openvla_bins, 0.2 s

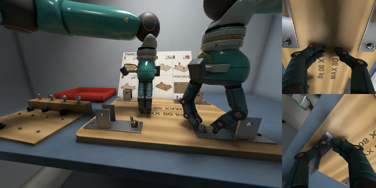R 144 63 211, 0 97 26, -60 -20 77, 18, tips 0 -18 146, 12 17 147, -12 17 147. L 17 41 326, 0 97 25, 12 -25 96, 33, tips 0 26 145, 12 -24 146, -12 -25 146. Base. Camera 156, 0 -97 -25

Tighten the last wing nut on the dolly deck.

129 128 127 128 164 138 35 128 128 128 128 128 128 128 128 128 128 128 128 128 128 128 75 128 128 128 128 128 128 128 128 128 128 128 128
